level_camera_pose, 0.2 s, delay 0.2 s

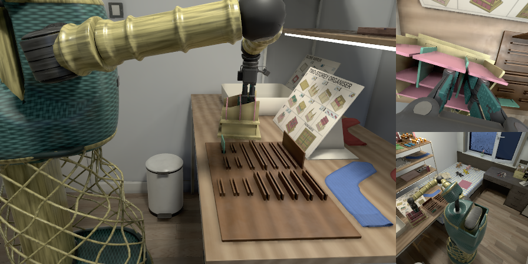R 215 322 1168, 1 100 1, -12 1 -99, 22. Base. Camera 460, 0 37 93, 100 -1 0
R554581542501600501488501401022 B500500500

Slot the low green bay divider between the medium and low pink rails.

R554571542
